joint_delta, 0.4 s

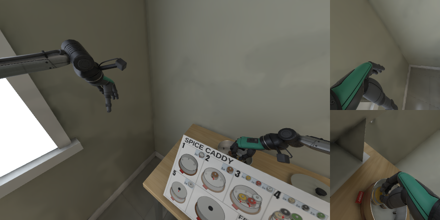R joints 86 95 -108 100 123 -41 -61, 386 -430 974, 2 2 -100, 72 69 3, 6, tips 15 36 124, 24 56 125, 7 58 125, -10 41 61, -21 40 54. L joints 114 45 -99 97 77 -73 55, 554 150 1237, 0 0 -100, -100 0 0, 96, tips 15 12 123, 21 -106 124, 4 -106 125, -13 -107 122, -28 -104 102. Torso joints 382. Base. Camera 97 -13 1463, 84 -13 -52, -15 -99 0

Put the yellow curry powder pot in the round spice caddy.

R477472475472541539452494t500505498i500498499m500499500r500500500l500500501 L500500500500500500500500 B500500500
